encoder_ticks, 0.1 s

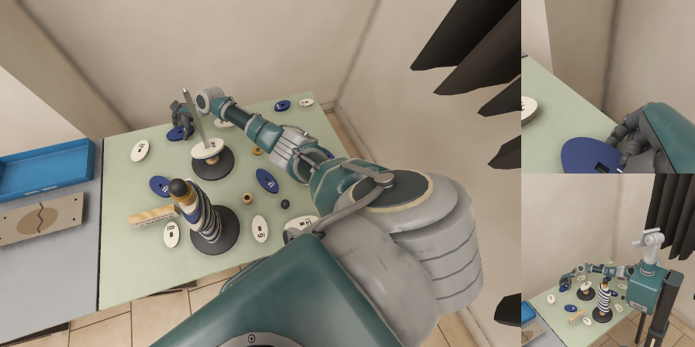R joints 41 18 -33 56 58 -45 8, 692 -73 15, -5 48 -88, 99 11 1, 39, tips 16 8 125, 15 80 126, 7 43 74, -10 40 66, -21 39 60. Torso joints 713. Base. Head -34 63. Camera 106 -39 654, 37 -25 -89, -57 -82 0
2512,2253,1668,2681,2703,1531,2133,39,16,8,125,15,80,126,7,43,74,-10,40,66,-21,39,60,713,0,0,2048,1656,2765

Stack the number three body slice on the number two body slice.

2512,2254,1668,2681,2703,1531,2134,22,16,25,123,16,62,123,7,43,71,-10,40,63,-21,39,57,713,0,0,2048,1657,2765
